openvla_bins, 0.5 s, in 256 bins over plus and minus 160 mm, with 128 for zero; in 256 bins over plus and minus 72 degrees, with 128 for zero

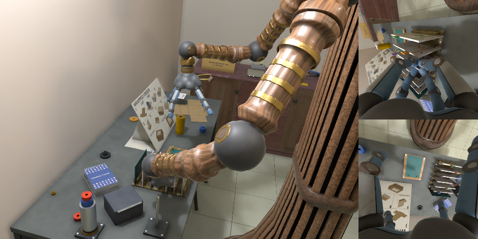R 43 -51 1401, 3 93 36, -74 26 -62, 195, tips 0 -110 179, 145 0 159, 0 109 179, -145 0 159. L -49 231 1236, 13 28 95, 53 79 -30, 4, tips 0 12 177, 11 1 178, -1 -12 177, -12 0 178. Base. Camera 878, 7 -88 -46

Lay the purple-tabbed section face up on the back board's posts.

128 128 128 128 128 128 221 128 140 128 128 128 128 128 114 128 128 128 128 130 98 112 128 128 128 0 128 128 128 128 128 128 128 128 128 128 128 128 128 128 128
